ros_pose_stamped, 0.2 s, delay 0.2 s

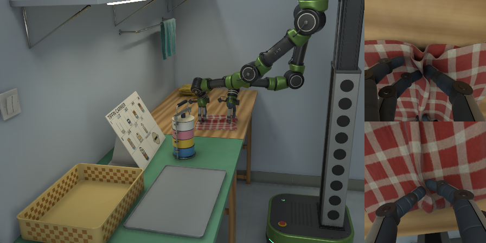R 483 -34 19, 8 -1 -100, -7 -100 0, 14, tips 0 -7 146, 12 8 148, -12 40 146. L 637 -31 19, -8 0 -100, 0 -100 0, 14, tips 0 6 146, 12 -40 147, -12 -11 148. Base. Camera 176 2124 787, 25 -91 -33, -97 -26 -4
right_pose: {position: {x: 0.4832, y: -0.0343, z: 0.0189}, orientation: {x: 0.998, y: -0.036, z: 0.042, w: 0.002}}
right_gripper: {position: 0.0143}
right_thumb: {thumb_x: 0.0000, thumb_y: -0.0073, thumb_z: 0.1459}
right_index: {index_x: 0.0115, index_y: 0.0085, index_z: 0.1478}
right_middle: {middle_x: -0.0115, middle_y: 0.0397, middle_z: 0.1465}
left_pose: {position: {x: 0.6374, y: -0.0312, z: 0.0190}, orientation: {x: -0.999, y: 0.002, z: 0.038, w: 0.001}}
left_gripper: {position: 0.0143}
left_thumb: {thumb_x: 0.0000, thumb_y: 0.0058, thumb_z: 0.1463}
left_index: {index_x: 0.0115, index_y: -0.0402, index_z: 0.1466}
left_middle: {middle_x: -0.0115, middle_y: -0.0111, middle_z: 0.1481}
base: {forward: 0.0000, left: 0.0000, turn_left: 0.000}

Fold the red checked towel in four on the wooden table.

right_pose: {position: {x: 0.4823, y: -0.0345, z: 0.0160}, orientation: {x: 0.999, y: -0.035, z: 0.040, w: 0.001}}
right_gripper: {position: 0.0000}
right_thumb: {thumb_x: 0.0000, thumb_y: 0.0121, thumb_z: 0.1357}
right_index: {index_x: 0.0115, index_y: -0.0095, index_z: 0.1399}
right_middle: {middle_x: -0.0115, middle_y: 0.0247, middle_z: 0.1445}
left_pose: {position: {x: 0.6364, y: -0.0310, z: 0.0160}, orientation: {x: -0.999, y: 0.002, z: 0.040, w: -0.001}}
left_gripper: {position: 0.0000}
left_thumb: {thumb_x: 0.0000, thumb_y: -0.0121, thumb_z: 0.1361}
left_index: {index_x: 0.0115, index_y: -0.0242, index_z: 0.1442}
left_middle: {middle_x: -0.0115, middle_y: 0.0079, middle_z: 0.1399}
